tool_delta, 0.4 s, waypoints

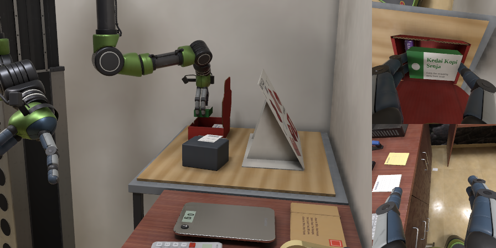R -306 270 752, -10 64 -76, -99 0 13, 126, tips 0 -75 146, 12 74 147, -12 74 147. L 68 353 1739, -1 100 -1, 23 1 97, 89, tips 0 53 145, 12 -53 147, -12 -53 147. Base. Camera 468, 0 23 97, 100 0 0

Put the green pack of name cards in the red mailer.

R500500501 L500500519515500501485t500483499i500515500m500515500 B500500500
